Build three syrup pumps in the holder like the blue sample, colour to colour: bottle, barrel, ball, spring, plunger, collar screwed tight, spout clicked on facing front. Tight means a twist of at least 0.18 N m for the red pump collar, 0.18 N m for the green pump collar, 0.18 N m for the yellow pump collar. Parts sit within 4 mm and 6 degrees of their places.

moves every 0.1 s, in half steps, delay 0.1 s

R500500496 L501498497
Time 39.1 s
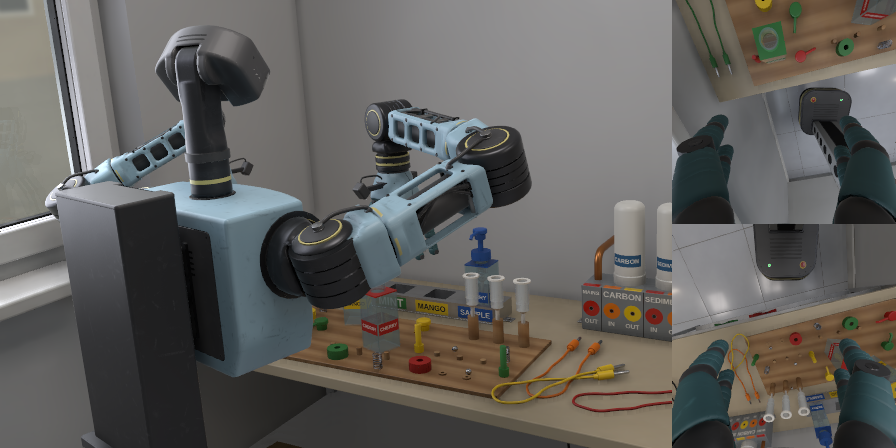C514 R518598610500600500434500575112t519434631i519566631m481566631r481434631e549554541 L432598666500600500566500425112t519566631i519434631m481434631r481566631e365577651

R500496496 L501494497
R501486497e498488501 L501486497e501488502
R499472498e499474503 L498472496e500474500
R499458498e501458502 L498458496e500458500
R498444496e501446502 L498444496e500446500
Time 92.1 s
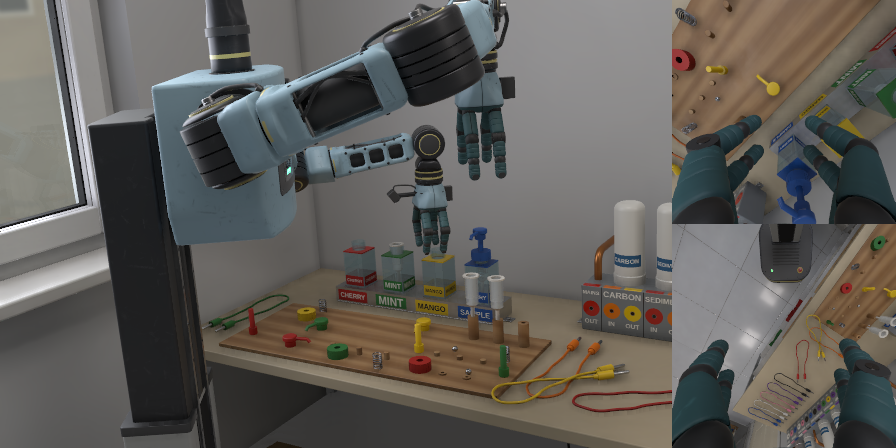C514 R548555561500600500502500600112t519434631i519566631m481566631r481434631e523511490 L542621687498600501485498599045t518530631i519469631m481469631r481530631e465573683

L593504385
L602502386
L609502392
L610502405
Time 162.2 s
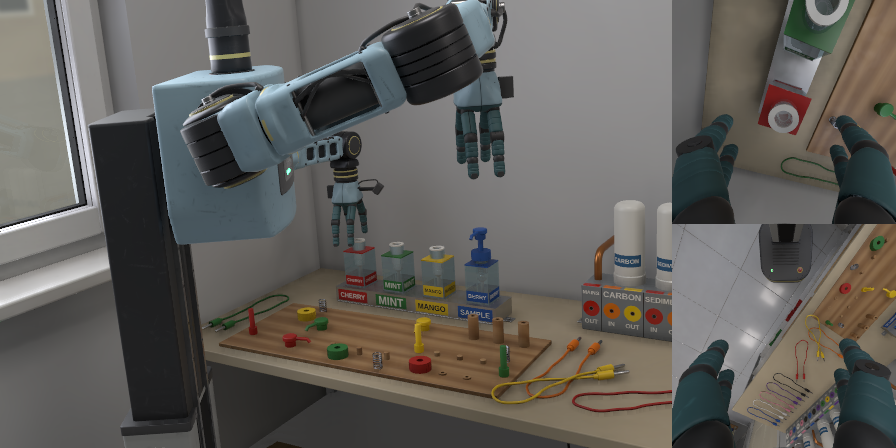C514 R548555562500600500502500600112t519434631i519566631m481566631r481434631e523511490 L498628750500600500469500405111t519564632i519437632m481437632r481563632e454566687

hold
L498490490t500489500i500512500m500512500r500489500
L499476477500498500500m500512500r500488500
L499468455500496500500t500489500i500512500m500511500r500489500
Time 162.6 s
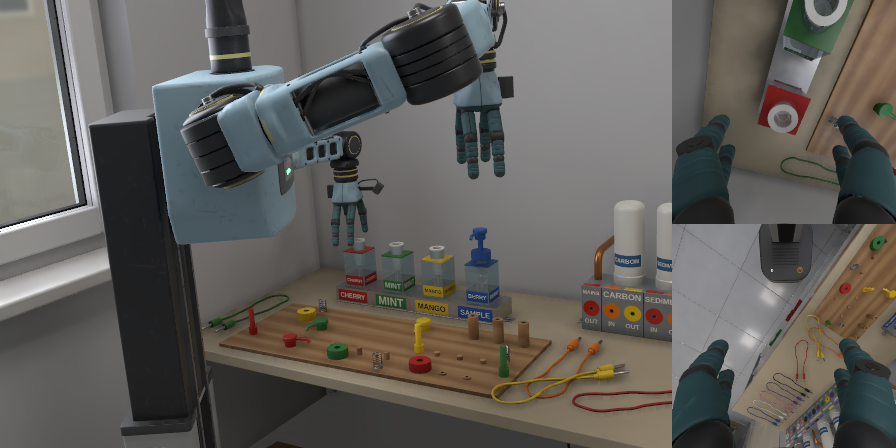C514 R548555562500600500502500600112t519434631i519566631m481566631r481434631e523511490 L498627750500600500470500405105t518560632i519439632m481439632r481561632e454566687

L499472429500494500500t500490499i500510499m500510499r500490499
L498482408500492500500t500490500i500511500m500511500r500490500
L500494396500492500500t500489500i500511500m500511500r500489500
L500504392500492500500t500488500i500512500m500512500r500489500
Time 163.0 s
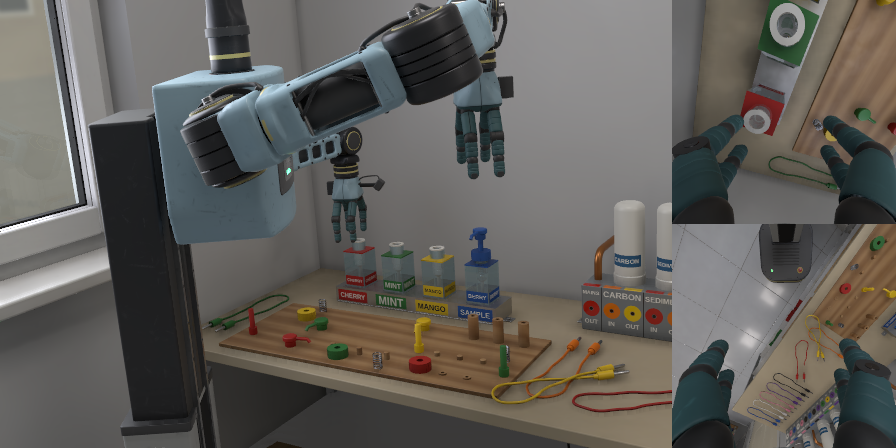C514 R548555562500600500502500600112t519434631i519566631m481566631r481434631e523511490 L498623739500600501473501404079t519547631i519452631m481452631r481549631e446569683

L502512389498492501500t500489500i500511500m500511500r500489500
L502516389498490501500t500489500i500511500m500511500r500489500
L502520391497490499500t500488500i500512500m500512500r500489500
L500522392497492499500t500488500i500512500m500512500r500488500e464524454
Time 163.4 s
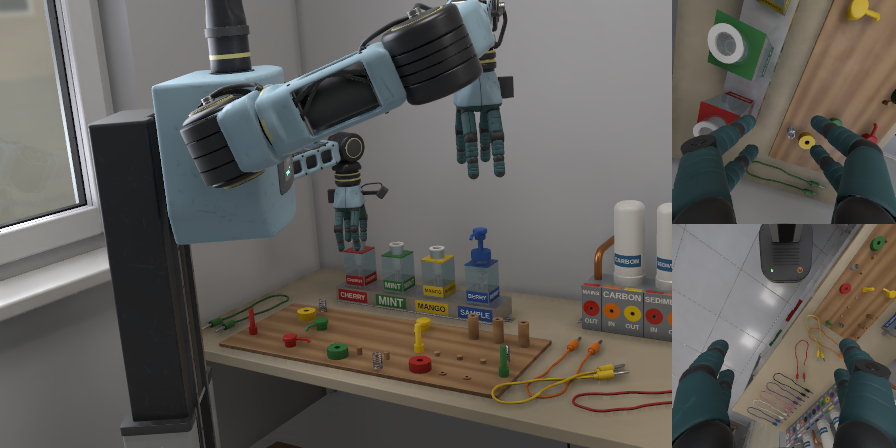C514 R548555562500600500502500600112t519434631i519566631m481566631r481434631e523511490 L498625722500600501477501403053t519534631i519464631m481464631r481537632e439575675

L500524392497492499500t500494500i500511500m500511500r500488500
L500526392498492501500t500495500i500506500m500506500r500494500
L502526391498492501500t500499499i500502499m500501499
L502528391497492499500t500493498i500507498m500507498r500493498
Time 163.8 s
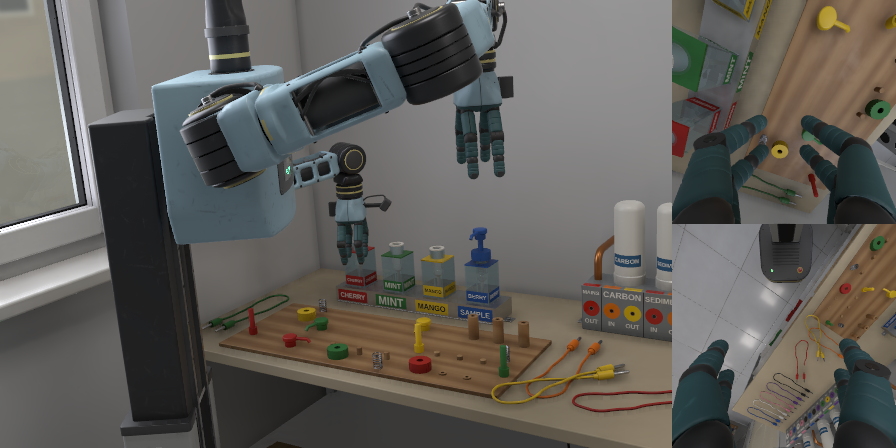C514 R548555562500600500502500600112t519434631i519566631m481566631r481434631e524511490 L499629705500600501482501402033t519525631i519475631m481475631r481526632e433579668

L503528393497492499500t500499500i500502500m500502500r500497500
L501528393499492498500
L501528393500492500500r500501500
L501530393500492500500
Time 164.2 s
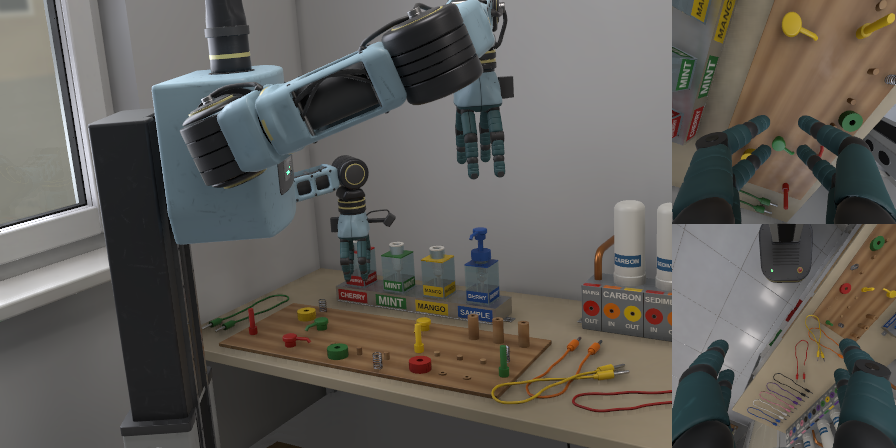C514 R548555562500600500502500600112t519434631i519566631m481566631r481434631e524511490 L499634688500600501486501401029t519523631i519477631m481478631r481523631e429583660

L502530395498492501500
L502532395497492499500
L502532395497492499500e488510460
L500532396499492498500
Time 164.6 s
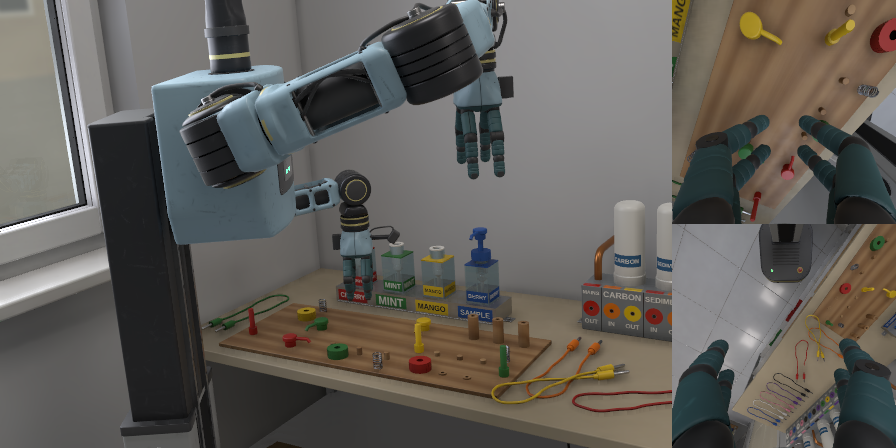C514 R548555562500600500502500600112t519434631i519566631m481566631r481434631e524511490 L500639671500600501491501400030t519523631i519477631m481477631r481523631e426585652

L502532395499492498500
L502532395500492500500
L502532395500492500500
L501532398498492501500
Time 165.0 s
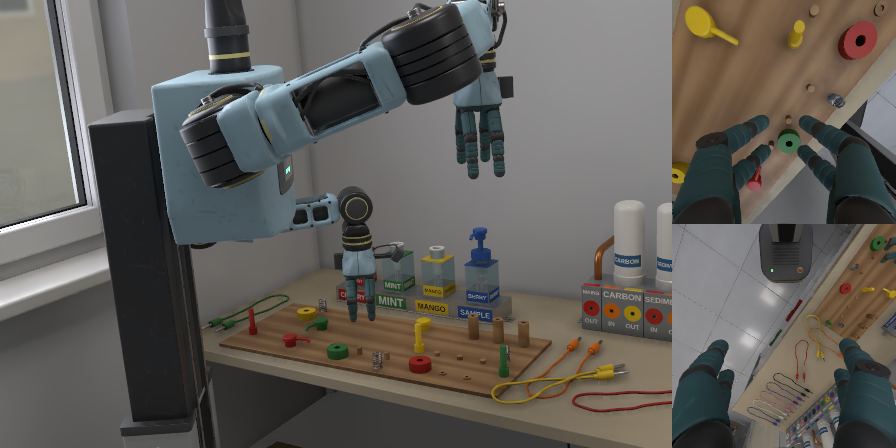C514 R548555562500600500502500600112t519434631i519566631m481566631r481434631e524511490 L500645655500600501495501400030t519523631i519477631m481477631r481523631e425587645

L501530404497492499500
L500526418
L500522433499496498500
L500516452
